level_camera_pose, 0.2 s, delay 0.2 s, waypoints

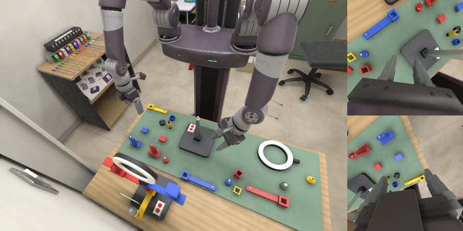R -252 568 527, 0 100 0, -72 0 69, 94. L 116 616 333, -41 91 4, -27 -16 95, 42. Base. Camera 765, -8 78 62, 99 11 0
R437642382500600500428500569094 L529654333459591504473484595042 B500500500

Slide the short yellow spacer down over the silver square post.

R437642382500600501427499569094 L534654322484598488430498572042
